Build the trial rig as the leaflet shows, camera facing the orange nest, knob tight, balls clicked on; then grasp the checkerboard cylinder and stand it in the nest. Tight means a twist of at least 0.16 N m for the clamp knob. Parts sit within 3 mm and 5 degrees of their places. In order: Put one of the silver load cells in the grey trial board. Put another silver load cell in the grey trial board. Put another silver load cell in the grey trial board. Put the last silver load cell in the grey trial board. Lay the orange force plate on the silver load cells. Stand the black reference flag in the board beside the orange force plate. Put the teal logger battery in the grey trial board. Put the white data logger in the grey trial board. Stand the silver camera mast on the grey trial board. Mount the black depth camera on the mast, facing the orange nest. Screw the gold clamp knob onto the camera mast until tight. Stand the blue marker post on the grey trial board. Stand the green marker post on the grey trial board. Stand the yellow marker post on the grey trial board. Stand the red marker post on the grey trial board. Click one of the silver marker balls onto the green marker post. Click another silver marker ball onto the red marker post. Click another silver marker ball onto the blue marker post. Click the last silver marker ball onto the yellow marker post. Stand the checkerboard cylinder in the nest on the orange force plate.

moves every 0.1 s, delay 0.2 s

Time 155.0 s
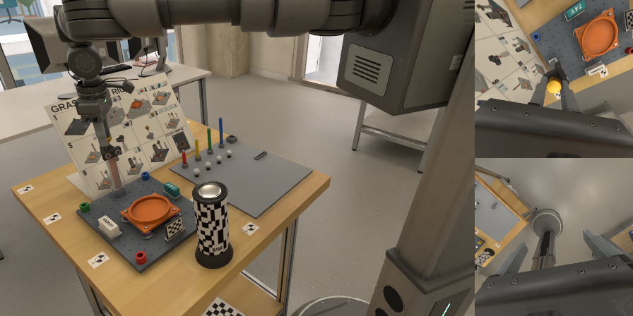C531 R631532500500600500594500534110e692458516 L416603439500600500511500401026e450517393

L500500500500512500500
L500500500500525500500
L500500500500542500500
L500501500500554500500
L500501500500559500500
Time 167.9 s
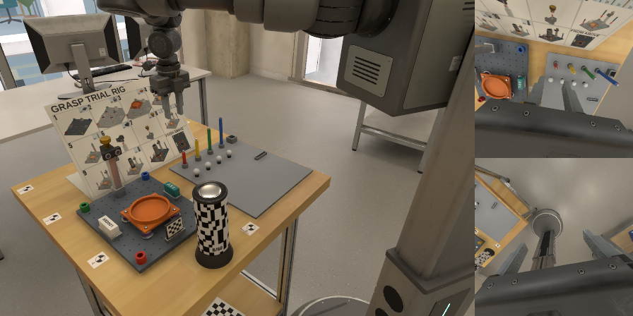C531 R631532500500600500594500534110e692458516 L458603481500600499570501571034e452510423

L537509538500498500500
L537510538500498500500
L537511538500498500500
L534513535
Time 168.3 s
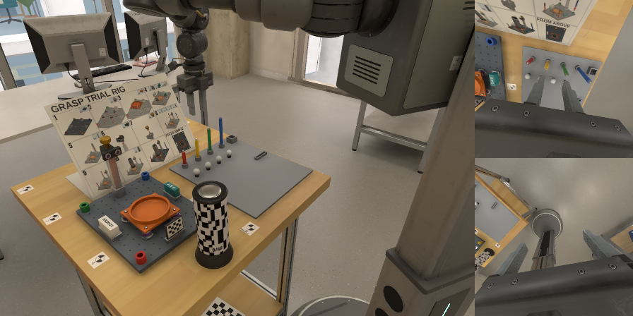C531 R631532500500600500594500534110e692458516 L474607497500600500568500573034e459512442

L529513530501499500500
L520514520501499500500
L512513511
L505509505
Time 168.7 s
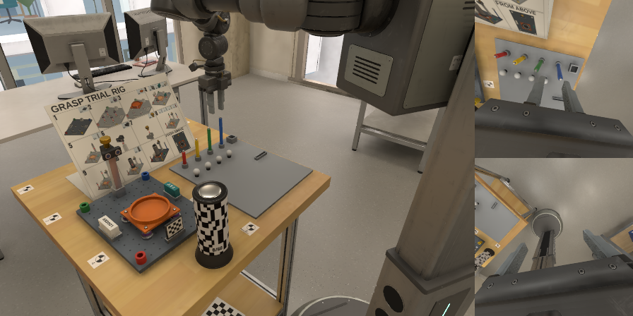C531 R631532501500600500594500534110e692458516 L487613511500600500567500575034e469517458

L501505502
hold
hold
hold
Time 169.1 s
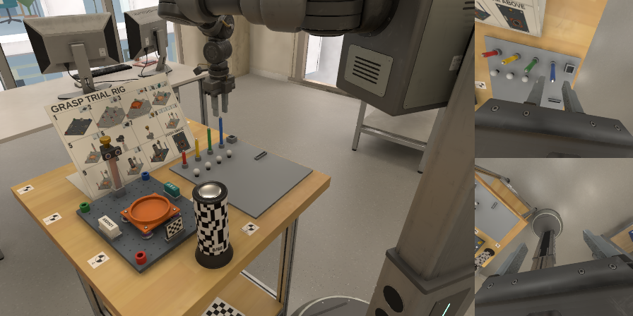C531 R631532500500600500594500534110e692458516 L489616513500600500566500575034e472520461

L500505499
L499511498
L499517498
L499520500500499500500
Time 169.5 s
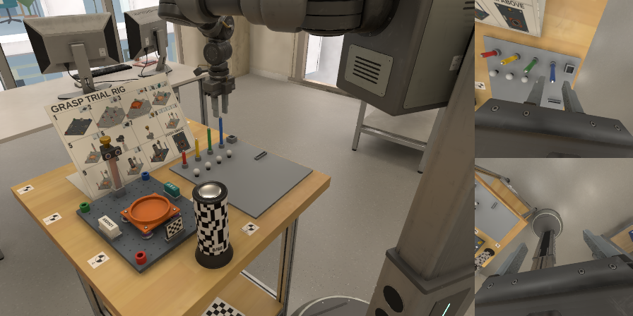C531 R631532500500600500594500534110e692458516 L489618513500600500566500575034e472521461

L500519500
L500513500500500500500e503504502
L501507500
L501503500
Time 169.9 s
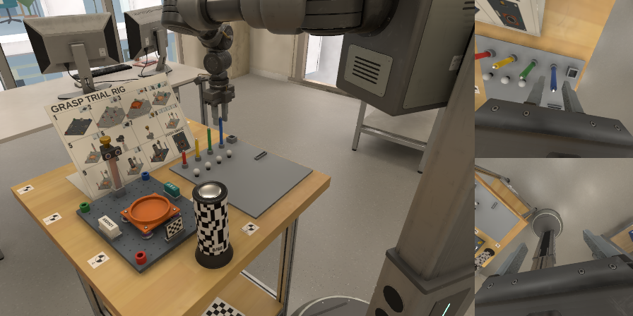C531 R631532500500600500594500534110e692458516 L489625513500600500566500575034e473525462

hold
hold
L499500500500500500466
hold
hold
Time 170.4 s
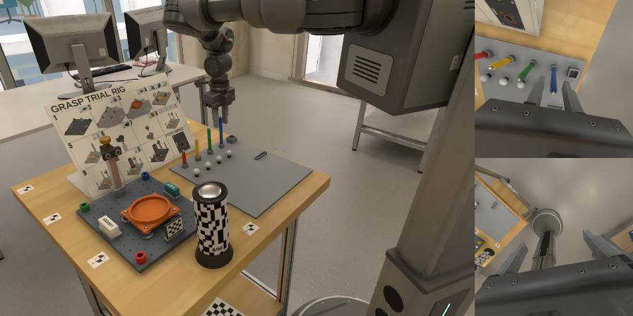C531 R631532500500600500594500534110e692458516 L489627513500600500566500575034e474526463

hold
hold
hold
hold
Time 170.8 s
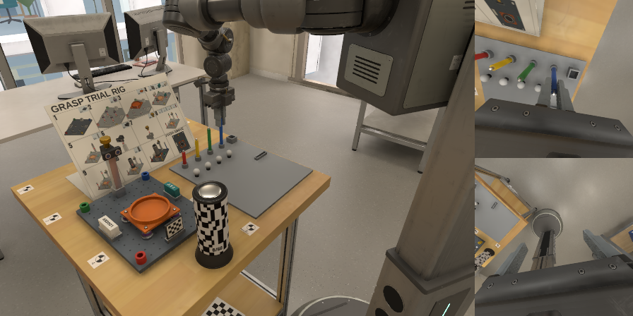C531 R631532500500600500594500534110e692458516 L489627513500600500566500575011e474526463

hold
L500493500
L500486500
L500483500
L501485499
L500489500
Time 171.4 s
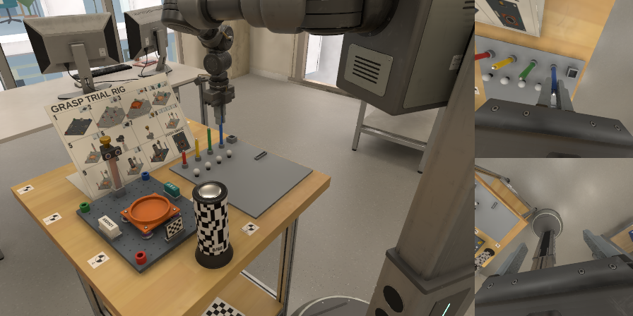C531 R631532500500600500594500534110e692458516 L489624513500600500566500575011e473524462

L500494500
hold
L500499500
hold
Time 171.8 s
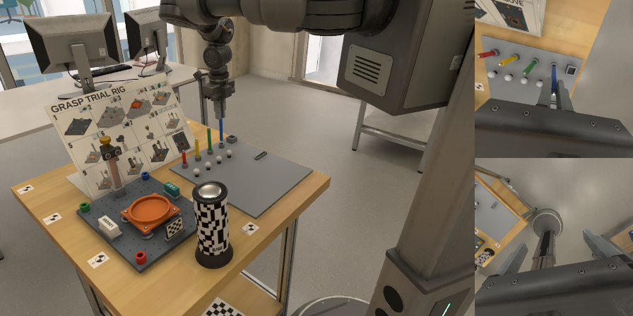C531 R631532500500600500594500534110e692458516 L489619513500600500566500575011e473521462

hold
L493499497
L483498494
L468496489
L457495483
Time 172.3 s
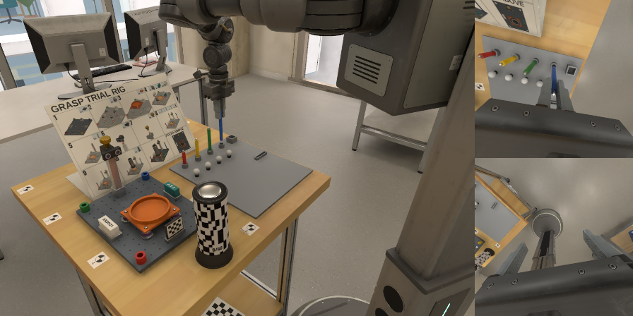C531 R631532500500600500594500534110e692458516 L488619512500600500566500575011e472521461

L452495477
L451495474
L453494470
L455494467
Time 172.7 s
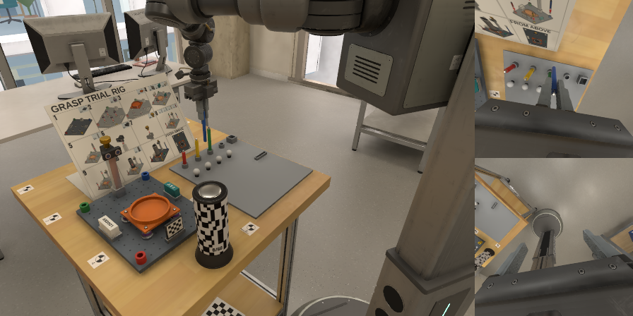C531 R631532500500600500594500534110e692458516 L472617506500600500566500575011e466519453

L458494464e483493467
L460494461e486491464
L464494459
L466495455
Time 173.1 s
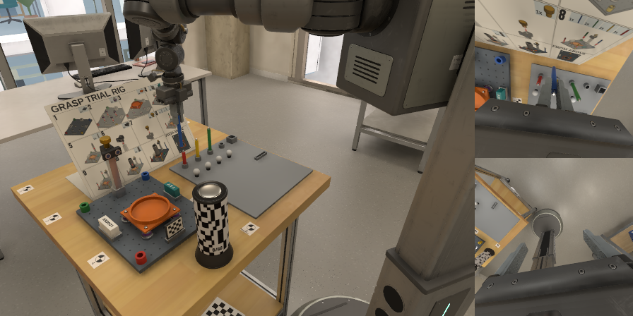C531 R631532500500600500594500534110e692458516 L453615493500600500566500575011e458517439

L470496453
L474497454
L481501460
L486506467
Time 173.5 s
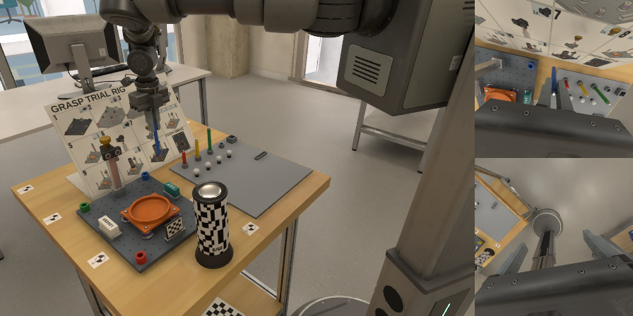C531 R631532500500600500594500534110e692458516 L437613472500600500566500575011e451515418

L492510480
L496512491
L499510497
L500506500
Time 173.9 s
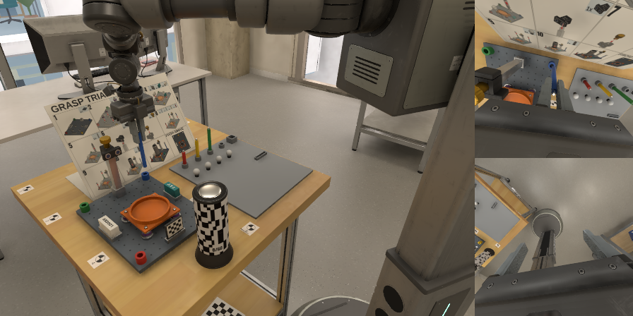C531 R631532500500600500594500534110e692458516 L431616460500600500566500575011e450516411

hold
hold
hold
L500500500
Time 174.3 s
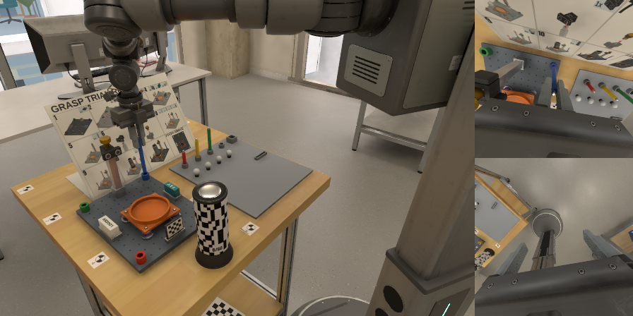C531 R631532500500600500594500534110e692458516 L431618460500600500566500575011e450517411

L500501500
L500504500
L500506500
L500506500
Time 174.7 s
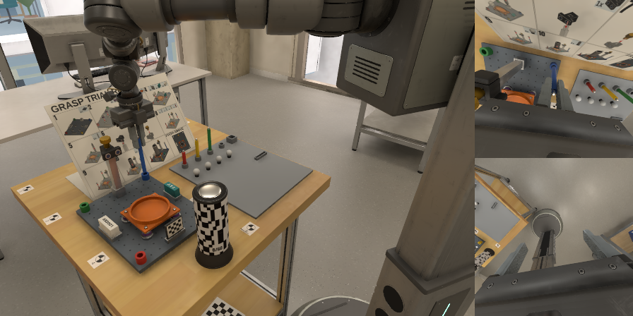C531 R631532500500600500594500534110e692458516 L431618460500600500566500575011e450517411

L500504500
L500502499
hold
hold
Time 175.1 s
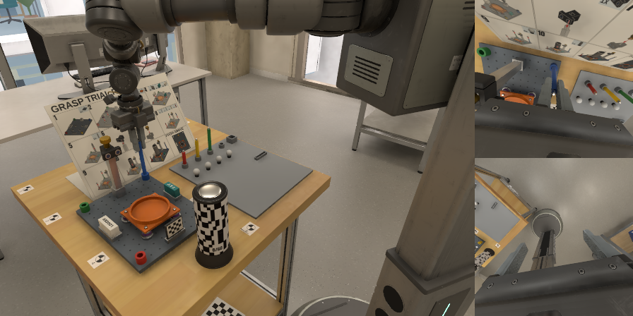C531 R631532500500600500594500534110e692458516 L431621460500600500566500575011e450518412

hold
L500504500
L500508500
L500509500
L500508500
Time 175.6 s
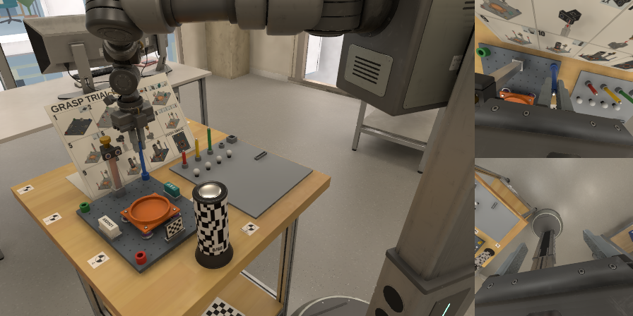C531 R631532500500600500594500534110e692458516 L431621460500600500566500575011e450519412

L501505500
L500502500
L500502500
hold
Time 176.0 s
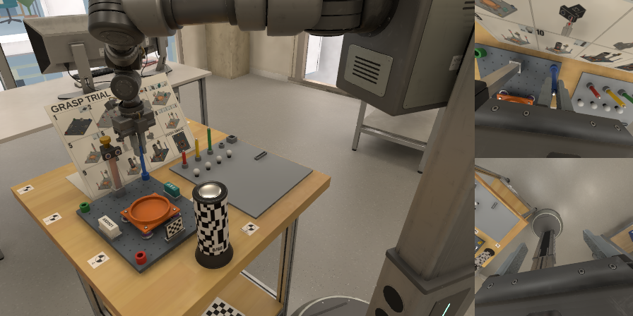C531 R631532500500600500594500534110e692458516 L431625460500600500566500575011e450520413

hold
hold
L500502500500500500514
L500502500500500500513
hold
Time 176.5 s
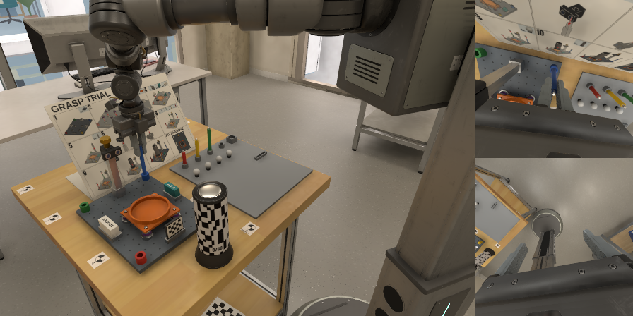C531 R631532500500600500594500534110e692458516 L431625460500600500566500575011e450520413

hold
hold
hold
hold
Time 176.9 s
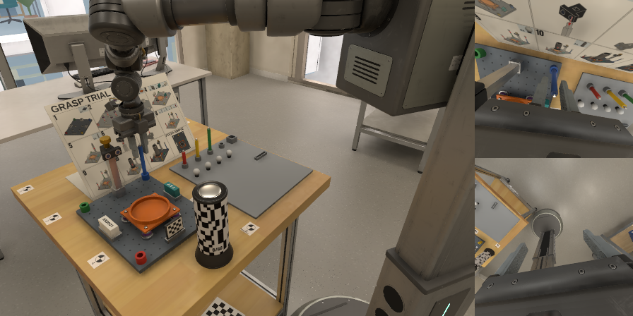C531 R631532500500600500594500534110e692458516 L431625460500600500566500575024e451521413

hold
hold
hold
hold
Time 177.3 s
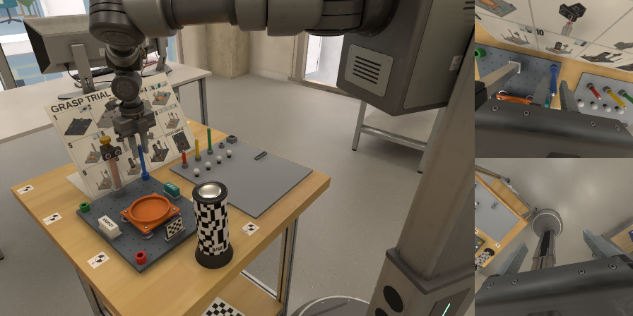C531 R631532500500600500594500534110e692458516 L431625460500600500566500575024e451521413

L500491500
L500482500
L500476500e500485493
L502474501500499500500
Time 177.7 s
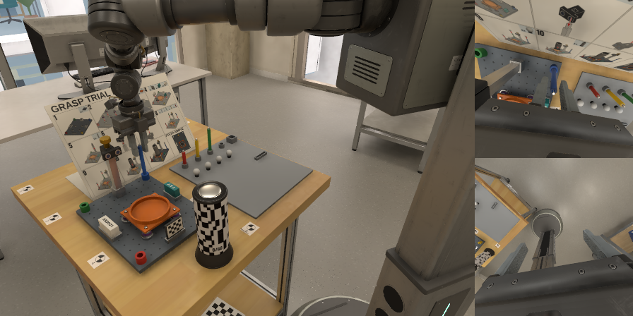C531 R631532500500600500594500534110e692458516 L431622460500600500566500575024e450519412

L509477507500496500500
L517484515500492500510
L528491526500487500500
L537497533500483499500
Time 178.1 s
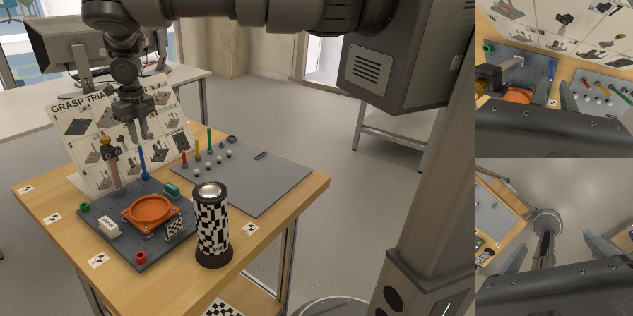C531 R631532500500600500594500534110e692458516 L433613461500600500563500578024e450515410

L541501537500481499500
L542503537500481500500
L543503537500481500500
L543503536500480500500e511503539
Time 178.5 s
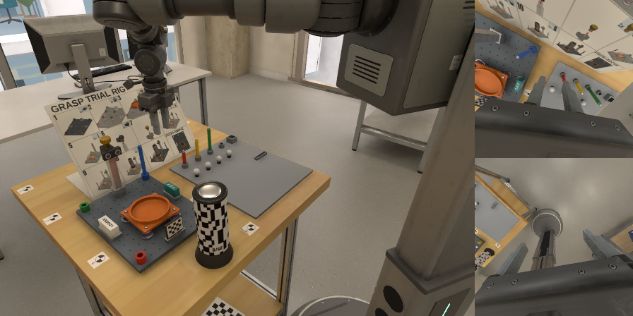C531 R631532500500600500594500534110e692458516 L448612475500600500542500591034e451515419

L541504537500480500500e514503540
L541506537500481499500e516506541
L538509533500482499500
L533510529500484500500
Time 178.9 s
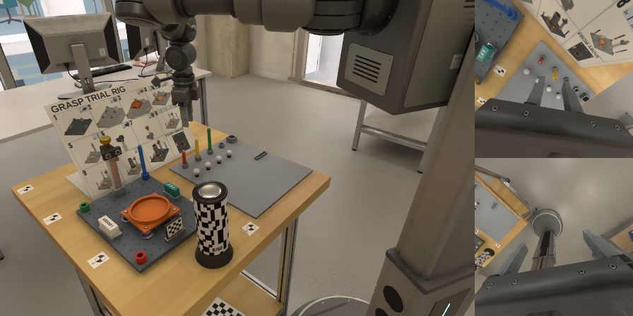C531 R631532500500600500594500534110e692457516 L466614490500600500515500599034e456517435

L523513520500489500500
L514513512500494500500
L506511504500497500500
L501506501
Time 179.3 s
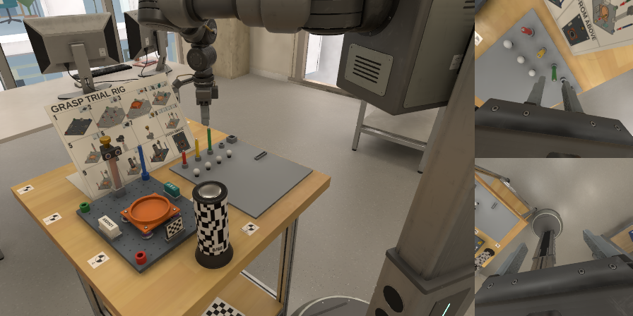C531 R631532500500600500594500534110e692458516 L478619501500600500495500600034e463521448

L500502500
hold
hold
hold
L500505499
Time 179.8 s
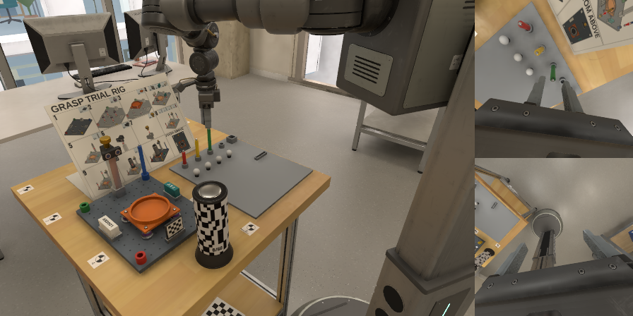C531 R631532500500600500594500534110e692458516 L479621502500600500493500600034e464523450

L501511499
L501518499
L500520500
L500518499
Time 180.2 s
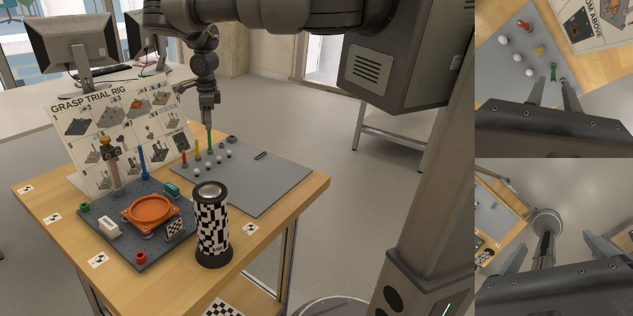C531 R631532500500600500594500534110e692458516 L480623502500600500494500600034e465525451

L500513500
L500508499
L500504500
hold
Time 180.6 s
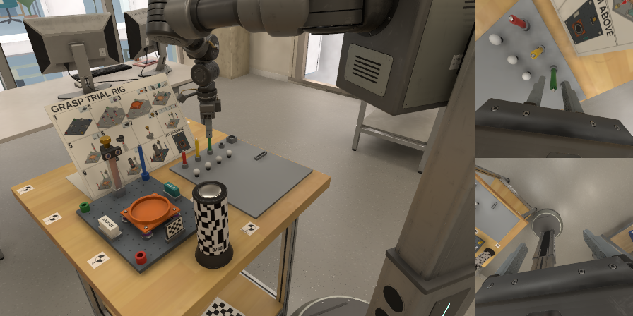C531 R631532500500600500594500534110e692458516 L480631501500600500494500600034e466529452

hold
L500499500500500500466
hold
hold
L500500500
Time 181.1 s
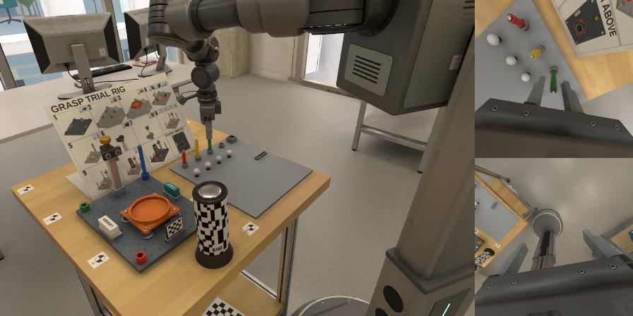C531 R631532500500600500594500534110e692458516 L480632501500600500494500600033e466530452

hold
hold
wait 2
L500494500
L500487500
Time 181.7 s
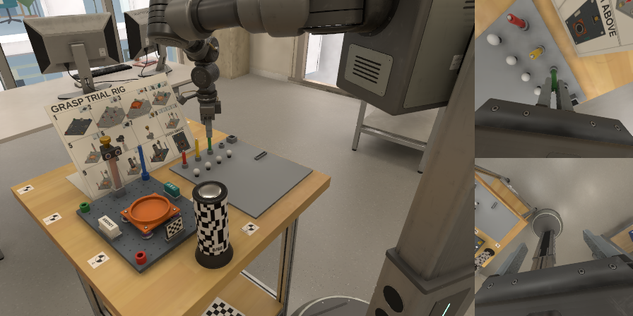C531 R631532500500600500594500534110e692458516 L480632501500600500494500600011e466530452

L500483500
L500484499
L500489500
L501494500
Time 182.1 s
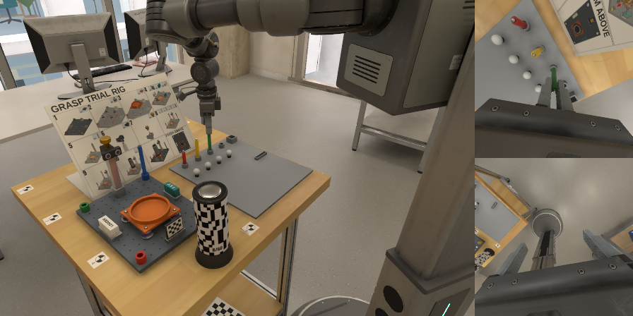C531 R631532500500600500594500534110e692458516 L480627502500600500494500600011e465528451

L501498500
hold
hold
hold
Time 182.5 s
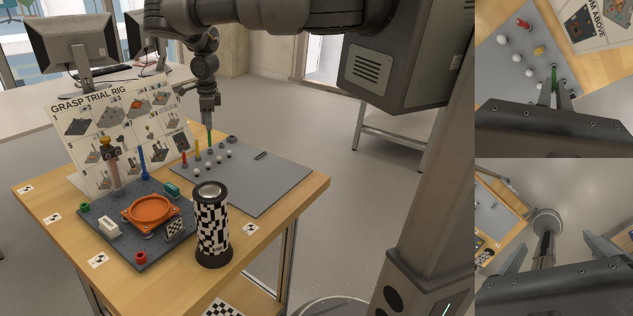C531 R631532500500600500594500534110e692458516 L480624502500600500494500600011e465526450

hold
hold
hold
L500500499
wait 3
L500492500
L500482499
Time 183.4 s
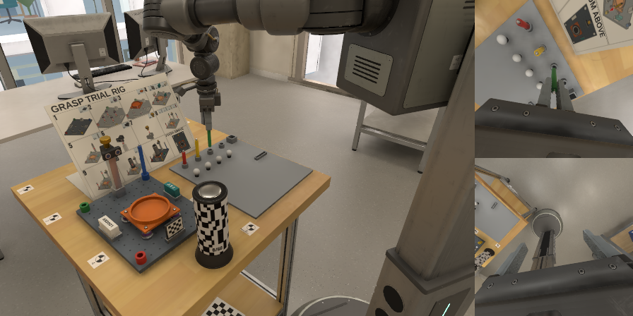C531 R631532500500600500594500534110e692458516 L480624501500600500494500600011e465526450

L498467495e493478492
L495459489500499500500e490473485
L491462480e486477477
L487471470500498500500e484477469
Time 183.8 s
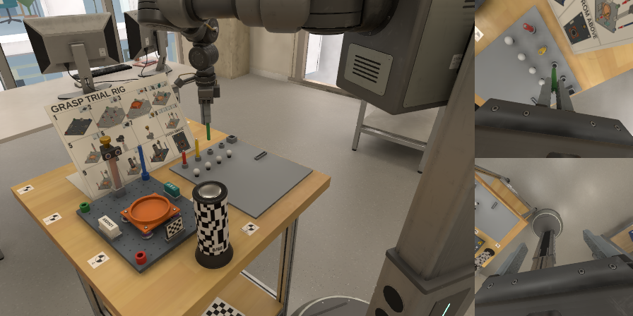C531 R631532500500600500594500534110e692458516 L479615500500600500494500600011e463521448

L481484460499497500500e483483462
L478494454499497499500e482491454
L476502450499497499500e484498451
L475505451500497500500
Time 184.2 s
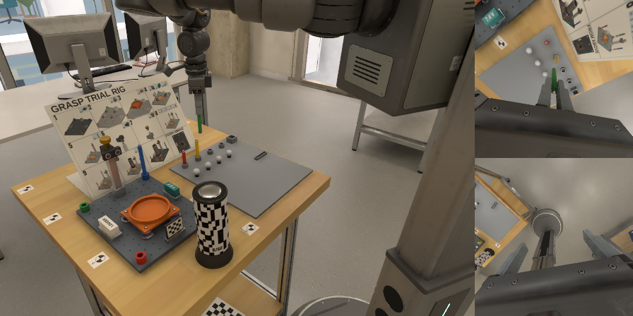C531 R631532500500600500594500534110e692458516 L472604486500600500490500600011e457512436

L474506451500496500500
L473507451500496500500
L472506452500497500500
L471506452499497500500
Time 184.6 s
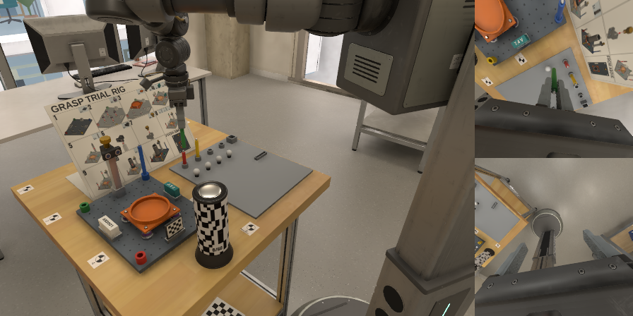C531 R631532500500600500594500534110e692458516 L461606466501600500485500599011e450512414

L469507453499497500500
L468507454500497501500
L466506456500496501500
L464506458500496500500
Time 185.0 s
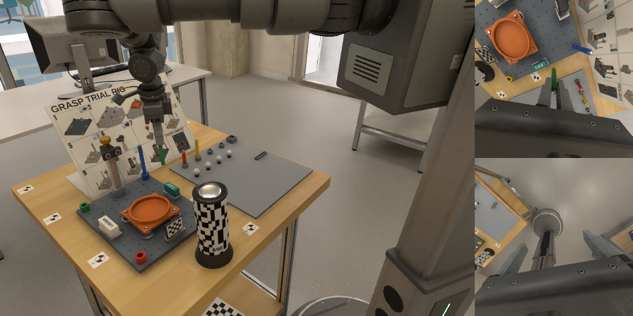C531 R631532500500600500594500534110e692458516 L447610443500600500480500598011e450515388

L462506461500497500500
L459506464500497501500
L455506468500496501500
L451506474500496501500
